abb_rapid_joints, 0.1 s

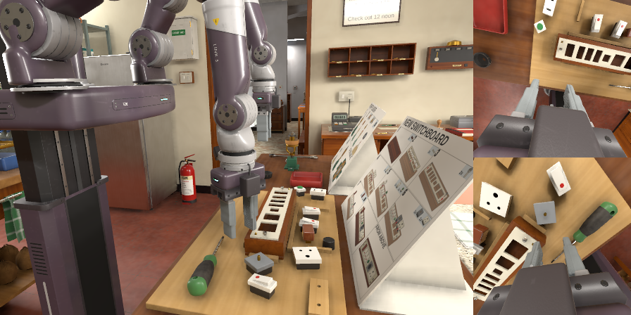R joints -7 55 17 103 16 5 30, 407 -141 89, 0 2 -100, -63 -78 -2, 40. L joints 0 25 29 108 0 18 0, 399 189 212, 1 0 -100, 0 -100 0, 47. Torso joints 868. Base. Camera 551 -662 363, -26 93 -24, 96 26 -3
T_ROB_R: MoveAbsJ [-7.1,54.5,17.2,103.4,15.9,4.9,30.1], vmax, fine, tool0;
T_ROB_R: g_MoveTo 39.6;
T_ROB_L: MoveAbsJ [0.1,24.9,28.6,107.7,0.2,18.3,0.0], vmax, fine, tool0;
T_ROB_L: g_MoveTo 47.3;
Set_torso [867.6];
Set_base [0.0,0.0,0.0];

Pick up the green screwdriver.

T_ROB_R: MoveAbsJ [-4.7,49.4,26.6,103.1,26.5,1.3,39.5], vmax, fine, tool0;
T_ROB_R: g_MoveTo 44.6;
T_ROB_L: MoveAbsJ [0.0,24.9,28.7,107.7,0.1,18.3,0.0], vmax, fine, tool0;
Set_base [-0.1,0.1,0.0];
